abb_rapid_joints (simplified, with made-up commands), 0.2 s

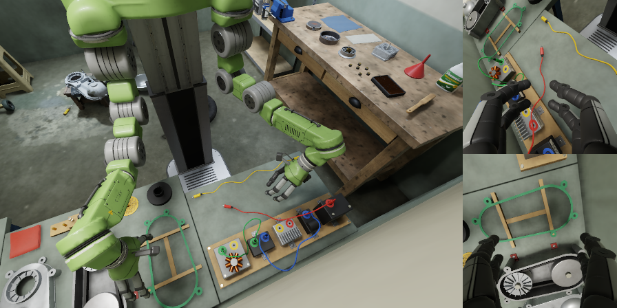R joints 13 23 53 43 119 154 117, 611 -300 160, 7 5 -100, 97 -23 6, 126, tips 18 -74 147, 18 74 147, -18 74 147, -18 -74 147. L joints 14 1 84 18 90 -139 4, 551 167 143, 1 -58 -81, -70 58 -42, 30, tips 18 23 147, 18 -23 147, -18 -23 146, -18 22 146. Torso joints 691. Base. Camera 763 -110 830, -50 24 -83, 40 92 3
T_ROB_R: MoveAbsJ [12.8,22.9,53.2,42.8,118.8,154.1,117.1], v10, fine, tool0;
T_ROB_R: g_MoveTo 126.1;
T_ROB_R: Set_thumb [18.4,-73.8,146.7];
T_ROB_R: Set_index [18.4,73.7,146.7];
T_ROB_R: Set_middle [-18.4,73.7,146.7];
T_ROB_R: Set_ring [-18.4,-73.7,146.7];
T_ROB_L: MoveAbsJ [14.0,1.4,84.1,18.2,90.3,-139.3,4.4], v10, fine, tool0;
T_ROB_L: g_MoveTo 29.5;
T_ROB_L: Set_thumb [18.4,22.6,146.6];
T_ROB_L: Set_index [18.4,-22.9,146.5];
T_ROB_L: Set_middle [-18.4,-23.2,146.2];
T_ROB_L: Set_ring [-18.4,22.5,146.2];
Set_torso [690.6];
Set_base [0.0,0.0,0.0];

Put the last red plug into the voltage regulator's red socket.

T_ROB_R: MoveAbsJ [12.8,23.2,53.6,42.4,118.1,154.9,116.5], v10, fine, tool0;
T_ROB_L: MoveAbsJ [11.0,2.6,80.1,14.8,97.3,-138.9,14.9], v300, fine, tool0;
T_ROB_L: Set_thumb [18.4,22.7,146.6];
T_ROB_L: Set_middle [-18.4,-23.3,146.2];
T_ROB_L: Set_ring [-18.4,22.4,146.1];
Set_torso [686.9];
